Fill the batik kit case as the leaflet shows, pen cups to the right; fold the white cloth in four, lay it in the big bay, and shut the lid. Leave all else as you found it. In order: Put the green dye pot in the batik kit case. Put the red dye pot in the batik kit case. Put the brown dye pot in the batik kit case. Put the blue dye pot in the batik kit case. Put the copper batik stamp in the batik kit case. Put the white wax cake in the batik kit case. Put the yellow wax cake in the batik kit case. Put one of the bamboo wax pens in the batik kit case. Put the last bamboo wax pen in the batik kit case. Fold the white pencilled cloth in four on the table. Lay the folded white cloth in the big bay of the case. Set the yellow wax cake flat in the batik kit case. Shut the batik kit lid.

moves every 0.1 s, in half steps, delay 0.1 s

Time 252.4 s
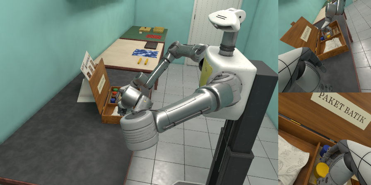C527 R480710606490599489402492517040t514522634i526578636m507578635r489547560e576614640 L493672492500600500533500406020t514474634i516424635m507453580r489456571e508604381

Rm500505500r500497506
Rr500497507
Rt500499500r500498507
Rr500499505
hold
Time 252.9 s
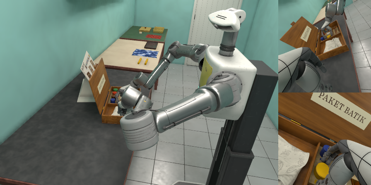C527 R480710606490599489402492517050t513518634i526583636m507584635r489544568e576614640 L493672492500600500533500406020t514474634i516424635m507453580r489456571e508604381

R501492498r500500502
R501482498
R503470500e495474503
R504460498e492464504
R503450500
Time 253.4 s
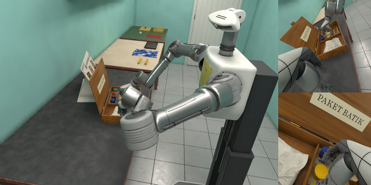C527 R480707606490599489402492517050t513518634i526583636m507584635r489543571e576611641 L493672492500600500533500406020t514474634i516424635m507453580r489456571e508604381

R504446498
R503454500
R503470500
R503486500
hold
